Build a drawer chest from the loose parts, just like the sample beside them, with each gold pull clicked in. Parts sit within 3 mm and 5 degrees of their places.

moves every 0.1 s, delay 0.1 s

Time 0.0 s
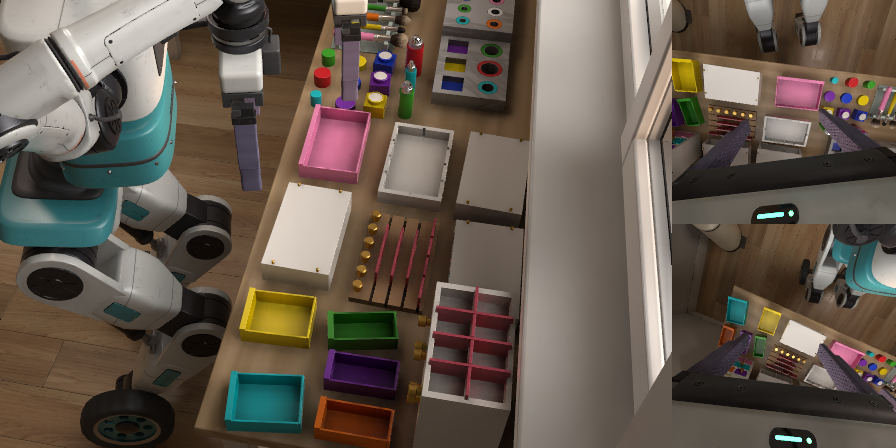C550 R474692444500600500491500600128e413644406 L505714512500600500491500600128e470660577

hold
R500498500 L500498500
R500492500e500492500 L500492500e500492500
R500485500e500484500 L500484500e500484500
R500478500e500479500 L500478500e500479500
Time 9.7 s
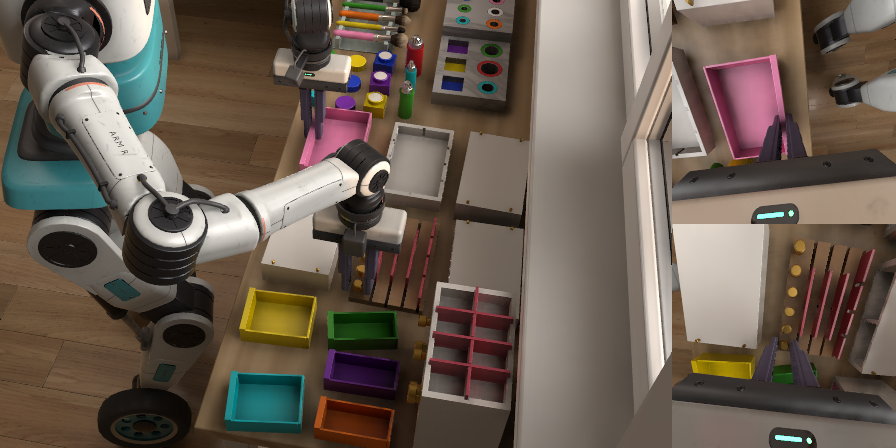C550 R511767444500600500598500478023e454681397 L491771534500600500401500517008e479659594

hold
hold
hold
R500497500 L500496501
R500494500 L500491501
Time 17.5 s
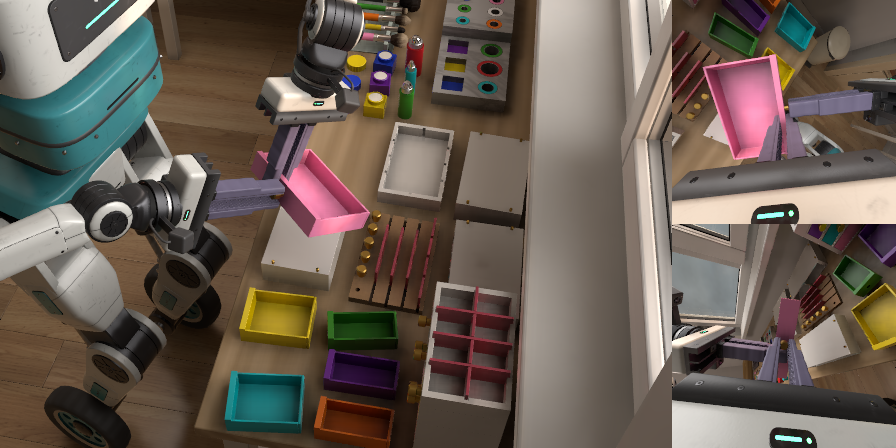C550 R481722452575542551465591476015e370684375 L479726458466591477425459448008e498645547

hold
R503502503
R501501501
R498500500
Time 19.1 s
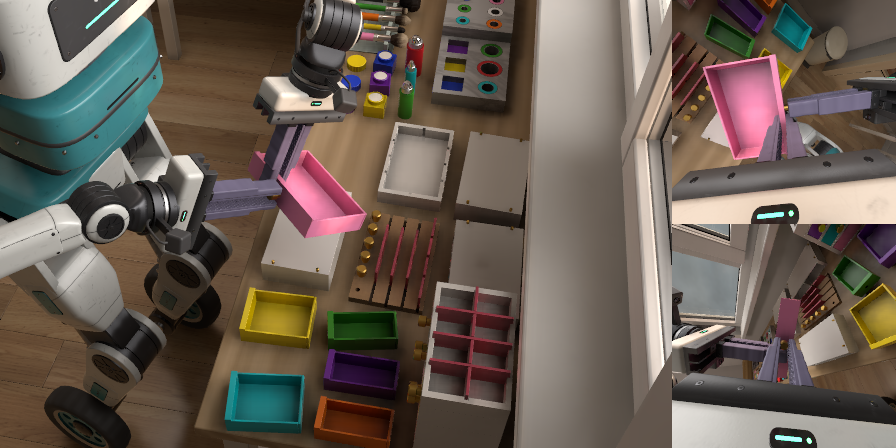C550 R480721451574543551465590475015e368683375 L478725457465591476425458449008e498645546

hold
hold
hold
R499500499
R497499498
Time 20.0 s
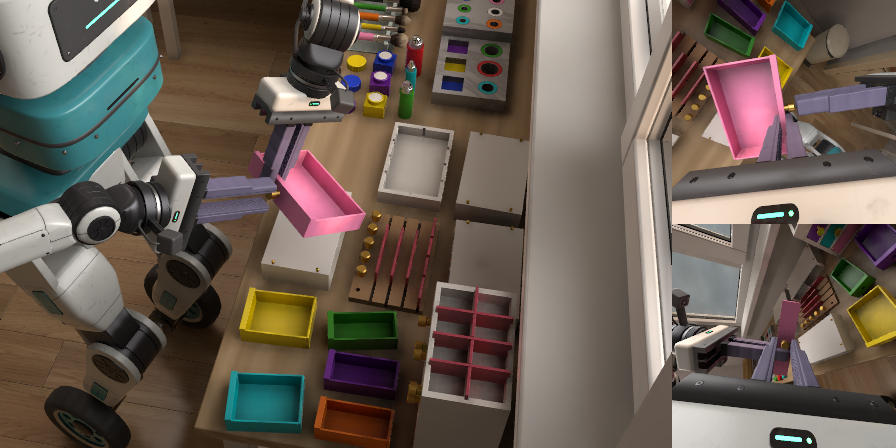C550 R477719448574543551465590474025e363680375 L476726459467592477423460451008e498644547

R523513485481498499500 L470520525500516488500
R538521482472497500500e547506498 L465524529501520487500
R548524478466496501500e560504501 L463529531503523488500
R552526478464494502500e567501507 L465533529503524488500
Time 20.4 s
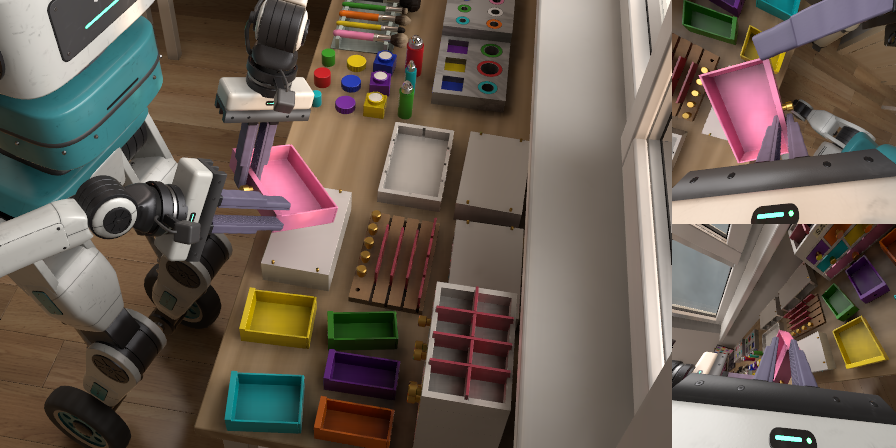C550 R489726441573557537468577444021e381682375 L463736469479597485407476473008e495639544

R549526478465493504500e565496512 L469537527504523488500
R545523479468492505500 L473540526504523488500
R535518483475493504500 L480541523504521490500
R521511489484496503500 L490540518504516492500e485510463
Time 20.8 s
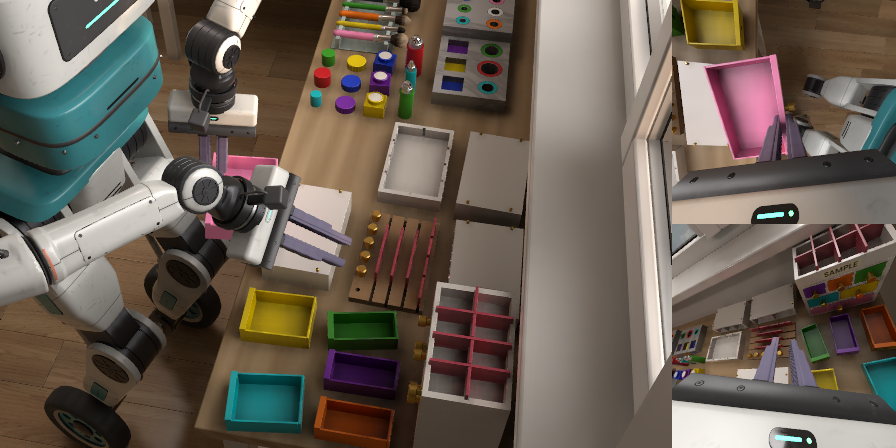C550 R509736433566574513474539412021e405680381 L450753481494600496400494506008e488638528

R509505495492499502500 L498532512503510495500e489512473
R503501498 L501520506502505498500
L502510503
hold
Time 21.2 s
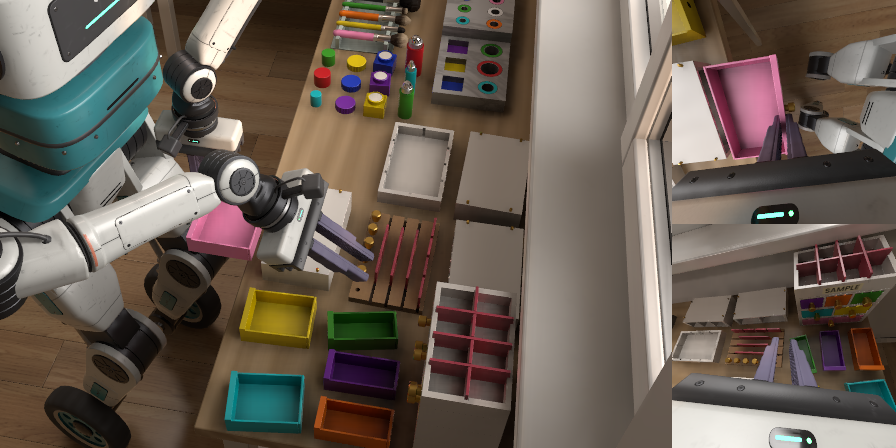C550 R513738431564576507475529408021e408679383 L449765486500600501402500519008e486642520

hold
hold
hold
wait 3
L500501499499500499500
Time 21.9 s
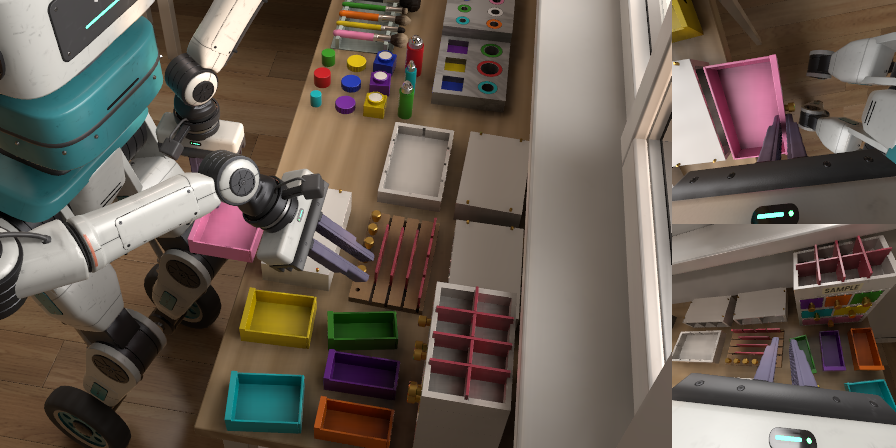C550 R513738431565576507475529408021e408679383 L449765486500600501402500519008e486642520

L501504498
L503507497
L505509497
L507507497
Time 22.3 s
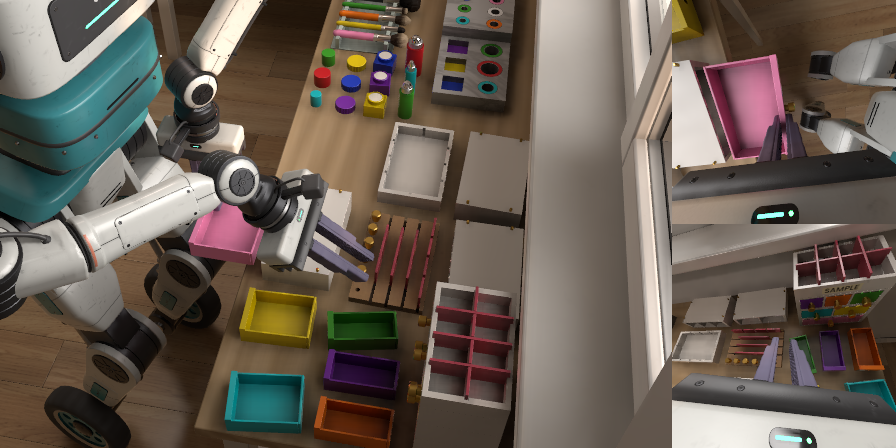C550 R513738431565576507475529408021e408679383 L450767485501600500402501519008e486644519

L508503497
L510501498
L512500498
L514500497
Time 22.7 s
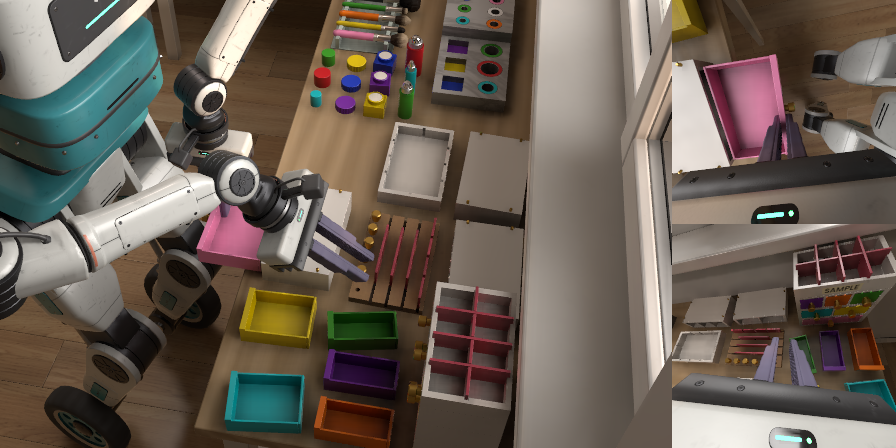C550 R513738431565576507475529408021e408679383 L454769484500600500402500519008e488645521

L516500496
L521500495
L524499495e511507515
L525500495e515514519
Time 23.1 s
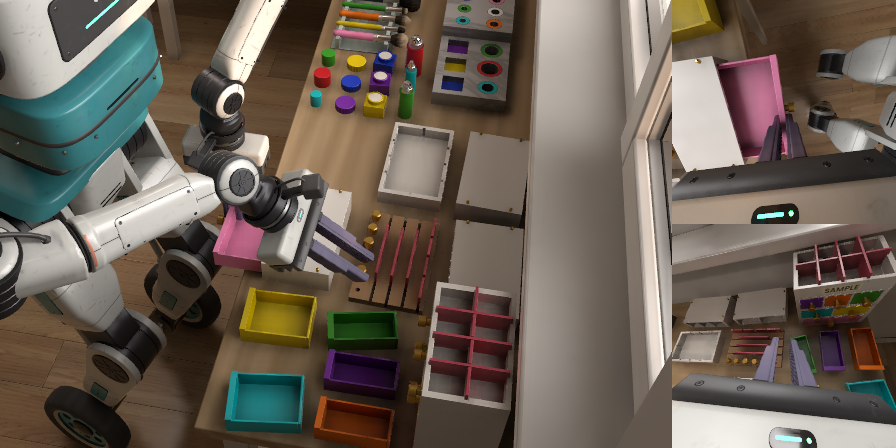C550 R513738431565576507475529408021e408679383 L462769482501600500402501519008e491647525

L525500495e514517518
L521500495e510513514
L515501497e506509509
L508501498e504505506
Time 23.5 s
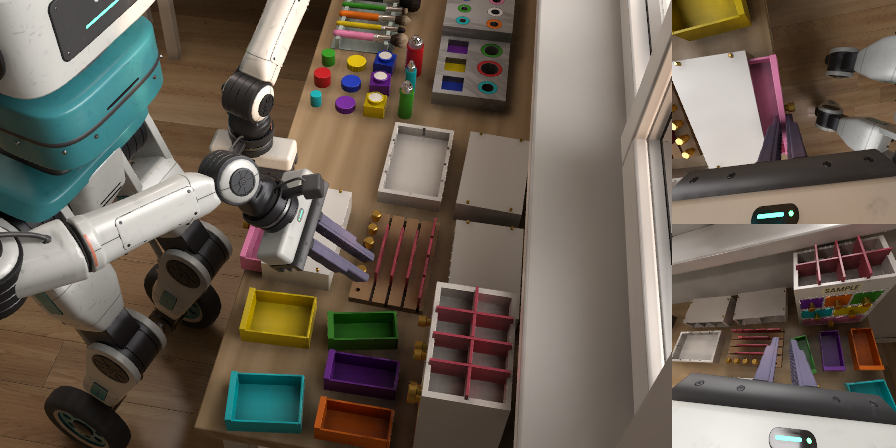C550 R513738431565576507475529408021e408679383 L471769480500600500402500519008e496653532

L504500499e501503501
hold
hold
hold
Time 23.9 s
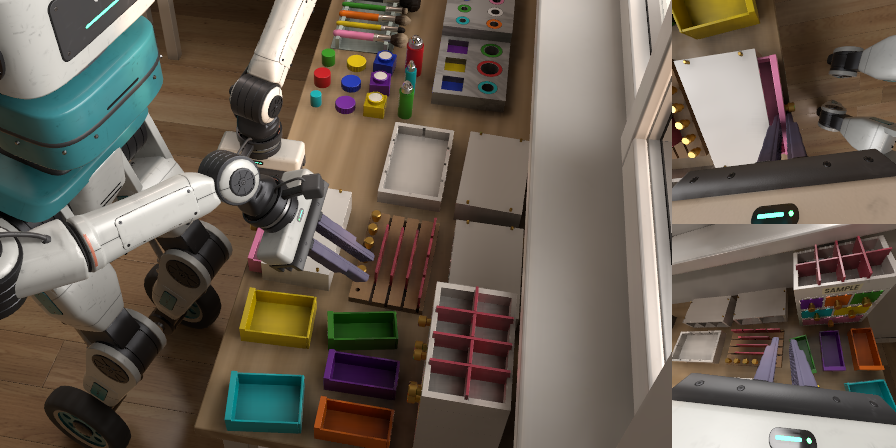C550 R513738431565576507475529408021e408679383 L473769480501600500402501519008e496654532

hold
hold
L500500500500500500510
L500500500500500500508
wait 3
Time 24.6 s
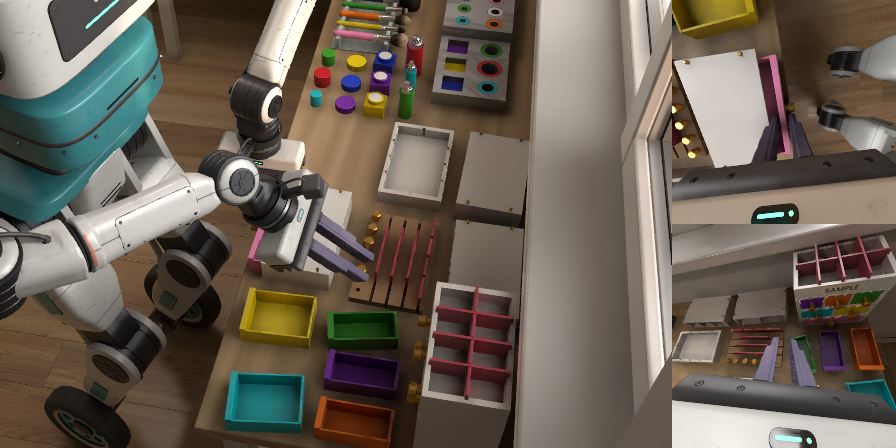C550 R513738431565576507475529408021e408679383 L473769480501600500402501519017e496654532

hold
L500498500
L500495500
L500489500
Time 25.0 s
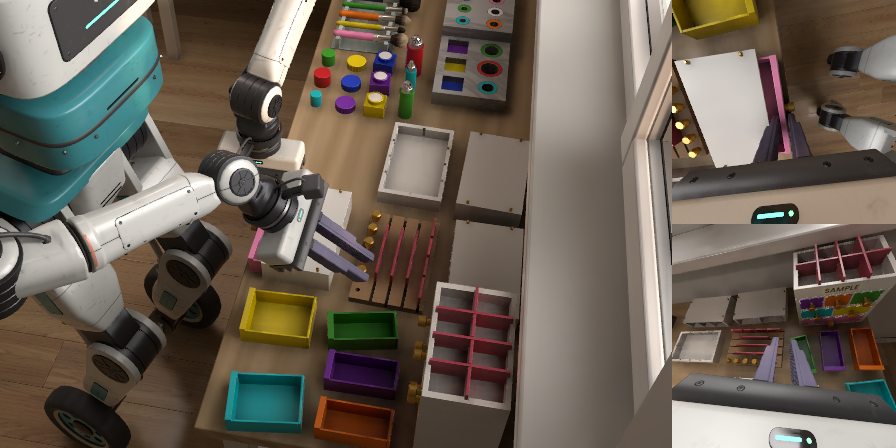C550 R513738431565576507475529408021e408679383 L473768480501600500402501519016e496653533

L500482501500501500500
L500480501
L500483500500500501500
L500490500
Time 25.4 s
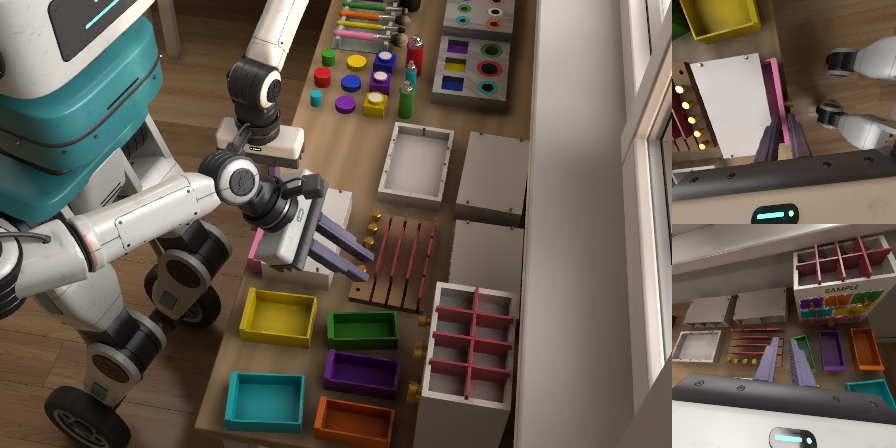C550 R513738431565576507475529408021e408679383 L473761480500600500402500520016e496648536

L499496500
L495500499
L488501497
L478502494
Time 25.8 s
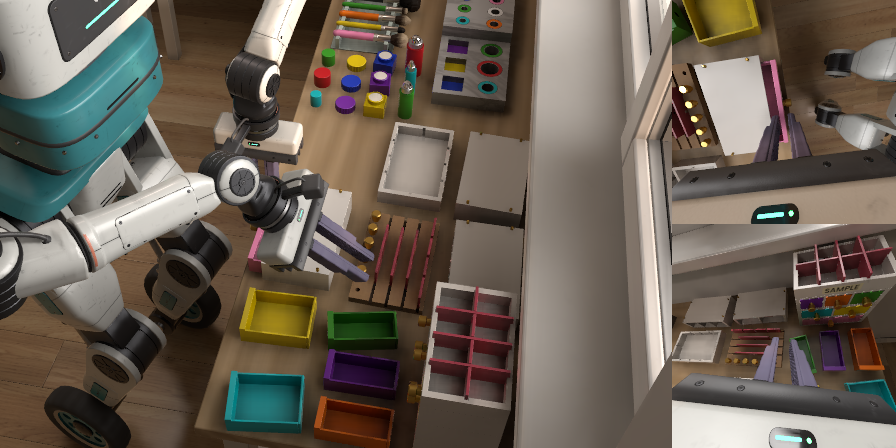C550 R513738431565576507475529408021e408679383 L471760479500600500402500520016e495648535

L470503492
L472503493
L481502495e492498485
L490502497
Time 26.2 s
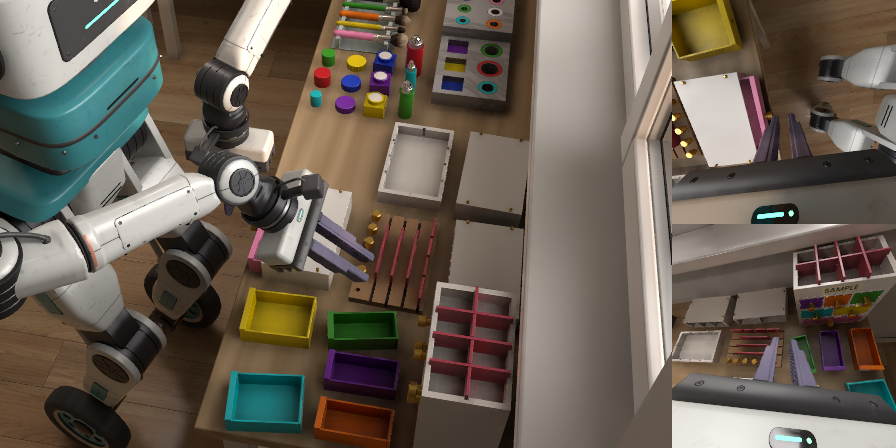C550 R513738431565576507475529408021e408679383 L460761476500600500402500520016e492648527

hold
L499505500
L501512500
L504515499
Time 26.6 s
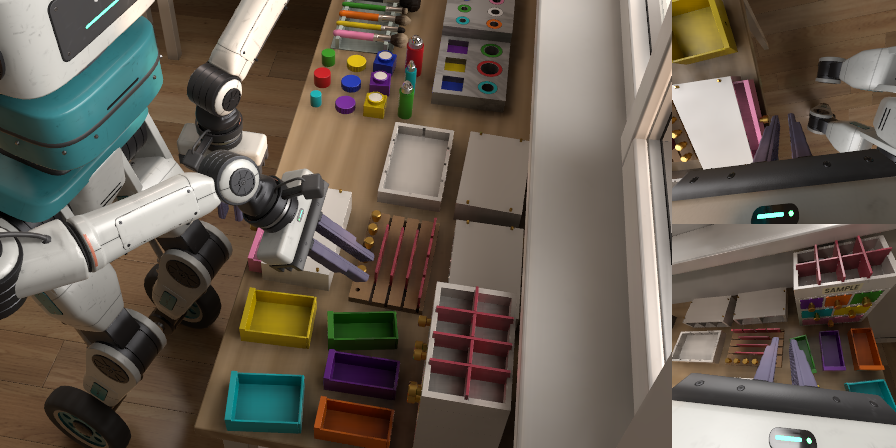C550 R513738431565576507475529408021e408679383 L459764476500600500402500520016e492650525

L509514498
L514510497
L517505496
L517501497
